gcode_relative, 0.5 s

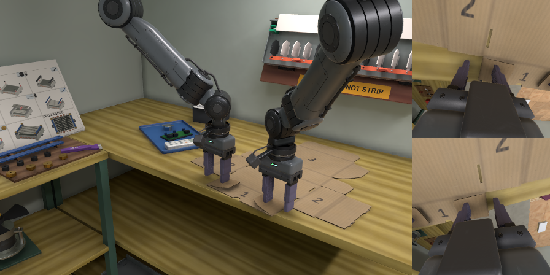R 167 -101 21, 0 -1 -100, 24 -97 1, 54. L 116 111 20, 0 1 -100, 24 -97 -1, 54. Base. Camera -419 -751 512, 47 81 -35, 87 -50 0

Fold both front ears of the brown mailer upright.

T1 G91 G1 X10.4 Y-26.3 Z54.8 A0.0 B0.0 C0.0 S54.0
T2 G91 G1 X-2.8 Y28.4 Z54.3 A0.0 B0.0 C0.0 S53.8
